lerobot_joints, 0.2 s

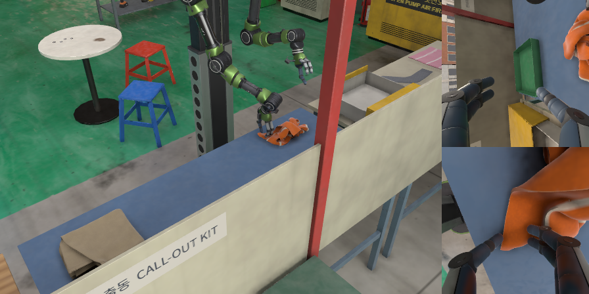R joints -22 15 55 17 -104 27, 426 -46 28, 3 0 -100, 100 -9 3, 39, tips 0 -29 146, 12 27 147, -12 27 147. L joints 5 -17 128 11 -89 -26, 498 177 320, 83 -35 -42, -39 16 -91, 70, tips 0 44 146, 12 -43 147, -12 -43 146. Torso joints 818. Base. Camera 1831 -1363 1367, -65 47 -60, 61 79 -4
{"right_j1.pos": -22.4, "right_j2.pos": 14.9, "right_j3.pos": 55.0, "right_j4.pos": 17.2, "right_j5.pos": -104.1, "right_j6.pos": 26.7, "right_grip.pos": 31, "right_thumb_x.pos": 0.0, "right_thumb_y.pos": -28.8, "right_thumb_z.pos": 145.7, "right_index_x.pos": 11.5, "right_index_y.pos": 27.3, "right_index_z.pos": 146.7, "right_middle_x.pos": -11.5, "right_middle_y.pos": 27.2, "right_middle_z.pos": 146.8, "left_j1.pos": 5.1, "left_j2.pos": -17.2, "left_j3.pos": 128.5, "left_j4.pos": 11.5, "left_j5.pos": -89.0, "left_j6.pos": -25.9, "left_grip.pos": 55, "left_thumb_x.pos": 0.0, "left_thumb_y.pos": 44.1, "left_thumb_z.pos": 145.8, "left_index_x.pos": 11.5, "left_index_y.pos": -42.6, "left_index_z.pos": 146.8, "left_middle_x.pos": -11.5, "left_middle_y.pos": -42.8, "left_middle_z.pos": 146.4, "t1.pos": 817.8, "forward.pos": 0.0, "left.pos": 0.0, "turn_left.pos": 0.0}

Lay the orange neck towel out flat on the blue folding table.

{"right_j1.pos": -23.3, "right_j2.pos": 12.4, "right_j3.pos": 58.7, "right_j4.pos": 17.2, "right_j5.pos": -104.6, "right_j6.pos": 27.3, "right_grip.pos": 32, "right_thumb_x.pos": 0.0, "right_thumb_y.pos": -29.3, "right_thumb_z.pos": 145.6, "right_index_x.pos": 11.5, "right_index_y.pos": 27.0, "right_index_z.pos": 146.8, "right_middle_x.pos": -11.5, "right_middle_y.pos": 27.8, "right_middle_z.pos": 146.9, "left_j1.pos": 5.1, "left_j2.pos": -17.2, "left_j3.pos": 128.5, "left_j4.pos": 11.5, "left_j5.pos": -89.0, "left_j6.pos": -25.9, "left_grip.pos": 56, "left_thumb_x.pos": 0.0, "left_thumb_y.pos": 44.4, "left_thumb_z.pos": 145.8, "left_index_x.pos": 11.5, "left_index_y.pos": -42.6, "left_index_z.pos": 146.8, "left_middle_x.pos": -11.5, "left_middle_y.pos": -43.2, "left_middle_z.pos": 146.4, "t1.pos": 817.8, "forward.pos": 0.0, "left.pos": 0.1, "turn_left.pos": 0.0}
